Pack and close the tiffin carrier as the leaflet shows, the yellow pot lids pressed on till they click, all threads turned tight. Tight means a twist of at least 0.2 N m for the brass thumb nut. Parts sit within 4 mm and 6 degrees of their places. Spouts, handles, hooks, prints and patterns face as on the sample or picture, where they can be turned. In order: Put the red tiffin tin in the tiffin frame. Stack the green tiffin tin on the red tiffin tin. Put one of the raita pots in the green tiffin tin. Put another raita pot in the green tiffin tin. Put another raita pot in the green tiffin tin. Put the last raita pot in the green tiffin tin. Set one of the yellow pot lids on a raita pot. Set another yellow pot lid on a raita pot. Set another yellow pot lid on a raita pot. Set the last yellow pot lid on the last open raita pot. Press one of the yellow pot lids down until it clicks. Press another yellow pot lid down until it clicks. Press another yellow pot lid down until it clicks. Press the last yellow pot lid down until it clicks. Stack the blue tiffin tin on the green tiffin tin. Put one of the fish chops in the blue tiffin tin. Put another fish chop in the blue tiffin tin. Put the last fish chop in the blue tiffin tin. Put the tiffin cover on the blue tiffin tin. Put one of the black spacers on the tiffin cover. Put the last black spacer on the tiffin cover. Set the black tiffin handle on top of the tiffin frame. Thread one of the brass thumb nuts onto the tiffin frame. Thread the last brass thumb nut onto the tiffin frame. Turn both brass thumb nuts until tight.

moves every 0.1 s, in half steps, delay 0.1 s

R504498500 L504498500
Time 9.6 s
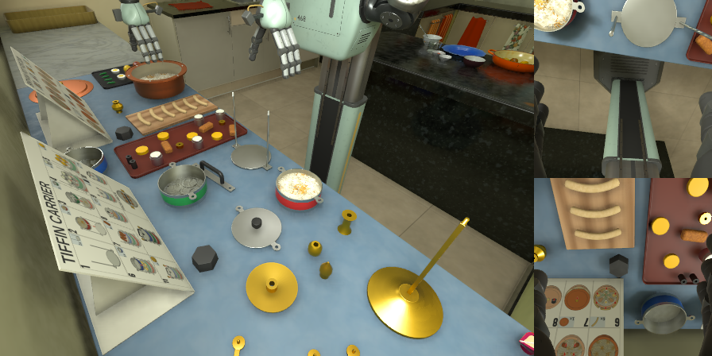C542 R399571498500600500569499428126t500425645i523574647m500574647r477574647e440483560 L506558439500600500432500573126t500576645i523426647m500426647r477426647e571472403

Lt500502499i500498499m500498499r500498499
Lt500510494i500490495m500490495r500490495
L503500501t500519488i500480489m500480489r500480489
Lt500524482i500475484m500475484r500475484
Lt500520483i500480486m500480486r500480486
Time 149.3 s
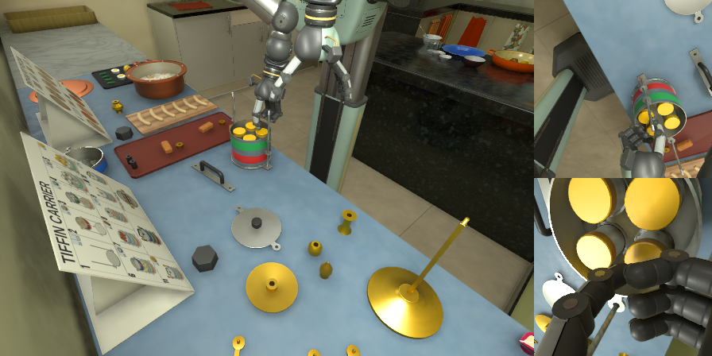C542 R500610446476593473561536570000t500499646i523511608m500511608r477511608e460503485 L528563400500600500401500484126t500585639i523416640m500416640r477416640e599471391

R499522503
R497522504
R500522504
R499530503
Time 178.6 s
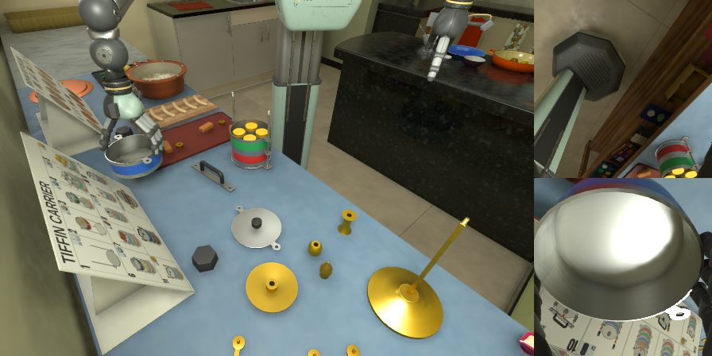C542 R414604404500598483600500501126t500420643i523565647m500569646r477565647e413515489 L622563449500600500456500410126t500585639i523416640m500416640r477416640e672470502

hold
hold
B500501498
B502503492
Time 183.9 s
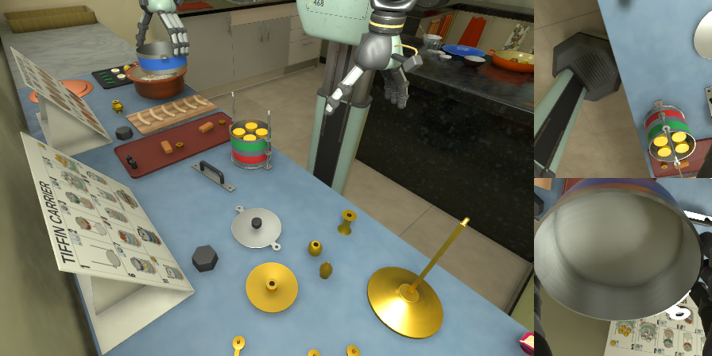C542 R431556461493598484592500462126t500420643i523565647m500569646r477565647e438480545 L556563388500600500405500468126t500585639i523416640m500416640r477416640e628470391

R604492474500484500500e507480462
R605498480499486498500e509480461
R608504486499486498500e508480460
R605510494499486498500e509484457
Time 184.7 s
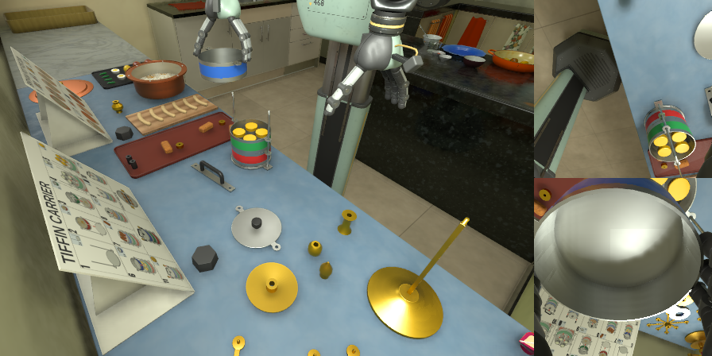C542 R477559453496598483599501483126t500420643i523565647m500569646r477565647e442471528 L556563388500600500405500468126t500585639i523416640m500416640r477416640e628470391

R593546516501486497500e507514433
R583560519501486497500
R568570518499488498500t500522508m500485503r500488502
R547566516t500521508i500490502m500486503
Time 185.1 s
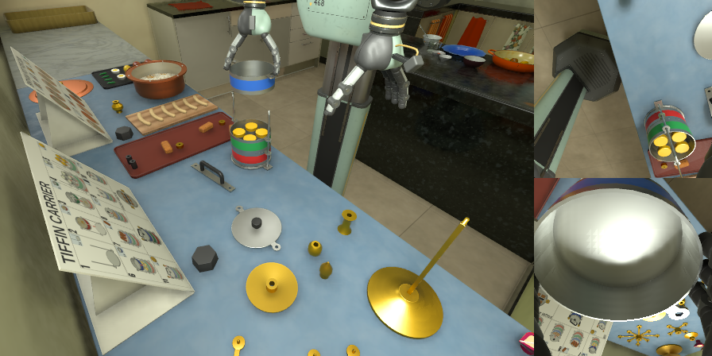C542 R497570456498599483600501494126t500419642i523565647m500568646r477564647e445473512 L556563388500600500405500468126t500586639i523416640m500416640r477416640e628470391

R530562514500496500500
R514546509i500491502r500490502
R505528504
R502512504t500522508r500489502
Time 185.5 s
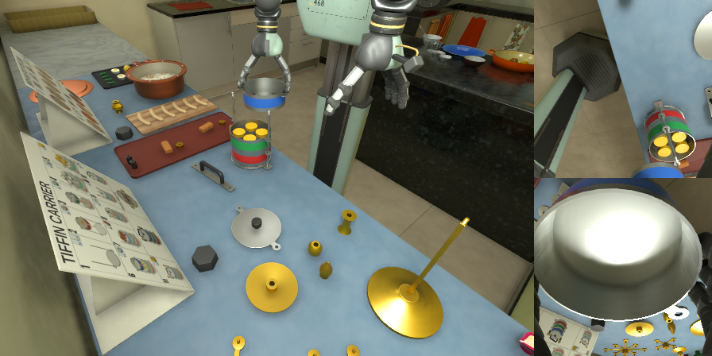C542 R504583458499599483600501498126t500418642i523564647m500568646r477564647e446480500 L556563388500600500405500468126t500585639i523416640m500416640r477416640e628470391

Ri500490502
hold
R499498503
hold
R496498502
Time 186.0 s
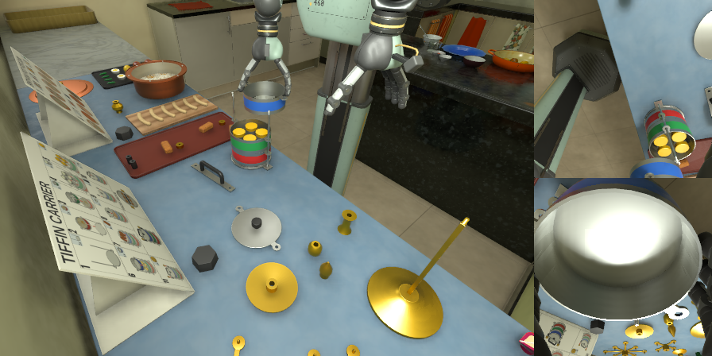C542 R504585458499599483600500498126t500419642i523564647m500568646r477564647e446481499 L556563388500600500405500468126t500585639i523416640m500416640r477416640e628470391

R495498503499502503500
R493498504500502504500t500499500i500508499m500506500r500508499
R496500505503500505500t500496497i500511498m500511498e509488491
R497500504502500504500
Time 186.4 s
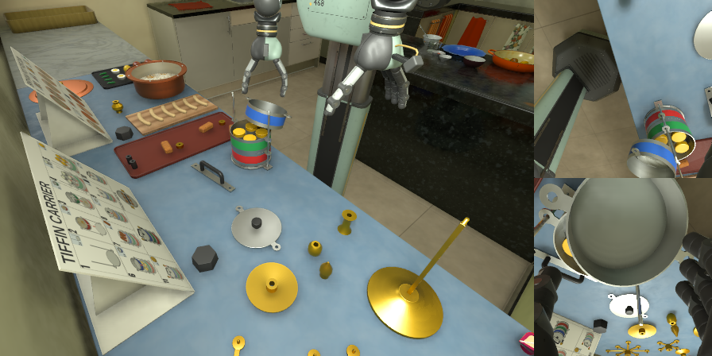C542 R503585458497598483600502497104t500436649i523557649m500557649r477556649e446481499 L556563388500600500405500468126t500586639i523416640m500416640r477416640e628470391

hold
hold
R499498503t500500499
hold
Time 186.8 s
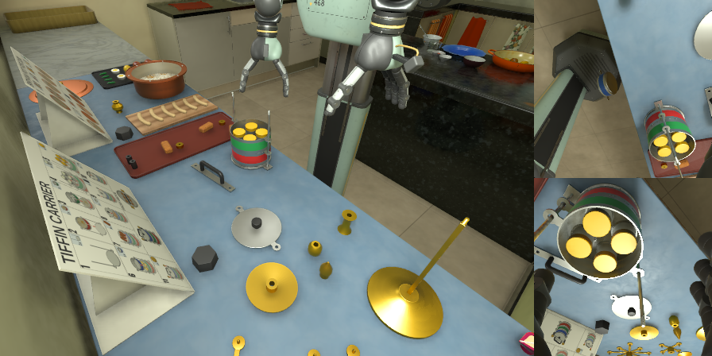C542 R502585458496599484600504497119t500431646i523567647m500568647r477568647e447479498 L556563388500600500405500468126t500586639i523416640m500416640r477416640e628470391

hold
hold
hold
hold
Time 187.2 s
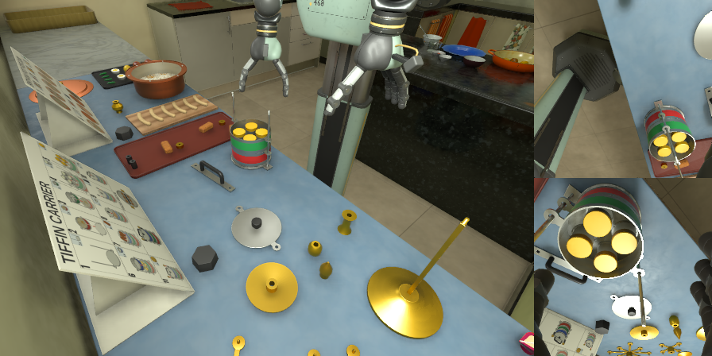C542 R502585458496599484600504497119t500431645i523567647m500568646r477568647e447479498 L556563388500600500405500468126t500586639i523416640m500416640r477416640e628470391

hold
hold
hold
hold
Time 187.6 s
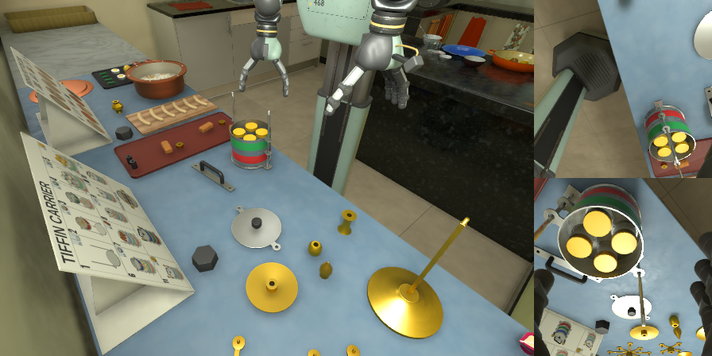C542 R502585458496599484600504497119t500431645i523567647m500568646r477568647e447479498 L556563388500600500405500468126t500586639i523416640m500416640r477416640e628470391

hold
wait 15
B498500500
B490500500
B478500500
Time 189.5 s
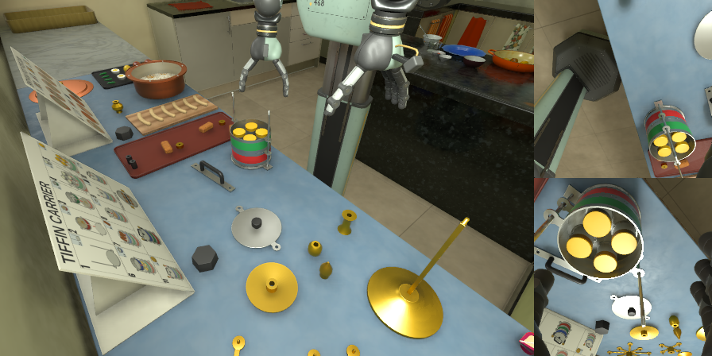C542 R502585459496599484600504497119t500431645i523567647m500568646r477568647e447479498 L556563388500600500405500468126t500586639i523416640m500416640r477416640e628470392

B465500500
B454500500
B447500500
B441500500
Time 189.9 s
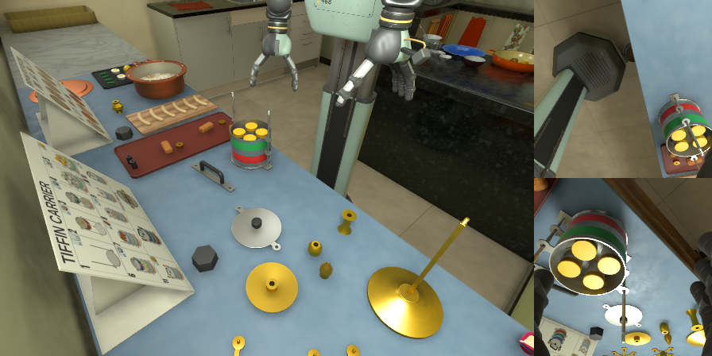C542 R513585472496599484600504497119t500431645i523567647m500568646r477568647e456479509 L566563402500600500405500468126t500586639i523416640m500416640r477416640e637470403

B438500500
B436500500
B439500499
B444500499
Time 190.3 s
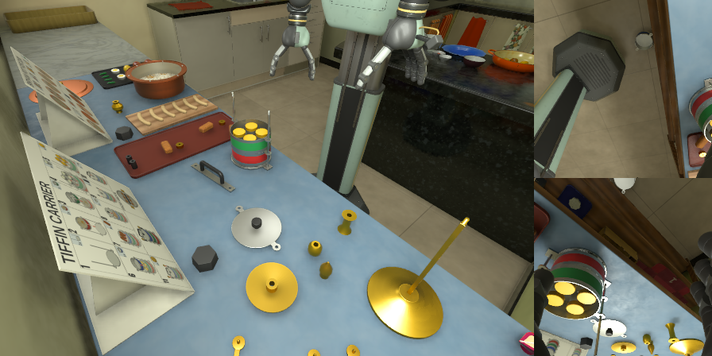C542 R529585494496599484600504497119t500431645i523567647m500568646r477568647e472479531 L583563424500600500405500468126t500585639i523416640m500416640r477416640e653470424

B450500500
B458500500
B468500500
B480500500
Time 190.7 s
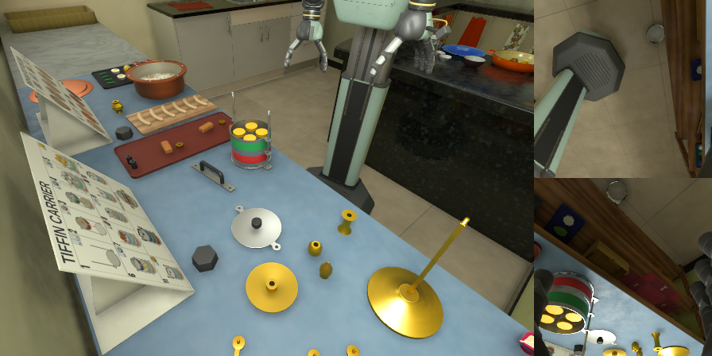C542 R542585511496599484600504496120t500431645i523567647m500568646r477568647e485480549 L596563441500600500405499468126t500585639i523416640m500416640r477416640e666470442

hold
hold
hold
hold
